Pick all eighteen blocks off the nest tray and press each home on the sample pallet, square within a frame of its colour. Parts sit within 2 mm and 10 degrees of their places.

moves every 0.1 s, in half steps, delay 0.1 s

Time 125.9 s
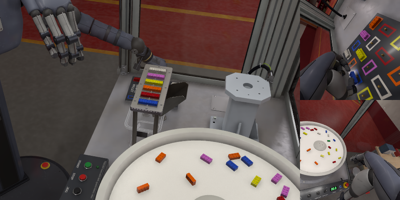C538 R461583395500600500567500426096t515488623i521606624m504606625r487607622l472604602e371568399 L524742593504597525401500515008t517470607i518438608m506456574r490459566l478460559e425665593

L501496499
L501498499i500505500
L500504500t500498500i500503500
L500508500
L499510499t500498500
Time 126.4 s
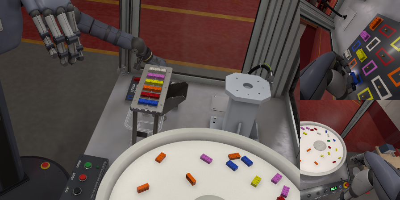C538 R461583395500600500567500426096t515488623i521606624m504606625r487607622l472604602e371568399 L524742593504597525401501515000t517465606i518443608m506457574r490459566l479461560e425665593

L499510499t501499499i501504498
L499514501t501491495i502511494m500500498r500500498l500500498
L497514503t503485491i504516489m500500497r500500497
L497514503t502488494i502511493m500500497l501500497
L497514503t502491497i502507496m500500497r500500497
